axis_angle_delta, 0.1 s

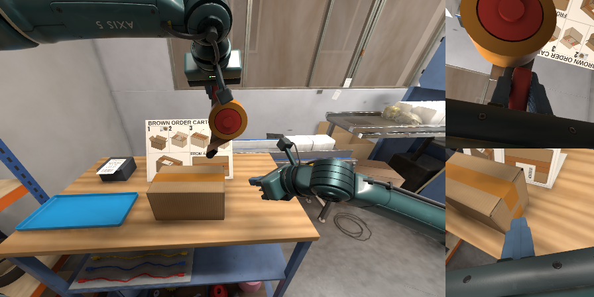R 465 -33 199, 56 57 -60, 71 -70 0, 0. L 536 87 434, 77 8 -64, -14 99 -5, 22. Base. Head 8 30. Camera 119 13 506, 86 12 -50, 14 -99 0

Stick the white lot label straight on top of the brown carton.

right position: 0.0 0.0 0.0; rotation: 0.76 -0.54 0.36 0.1
left position: 0.7 -5.5 0.3; rotation: 0.99 0.14 0.00 4.0; gripper: 0.0
base: 0.0 0.0 0.0
head: -0.1 0.0
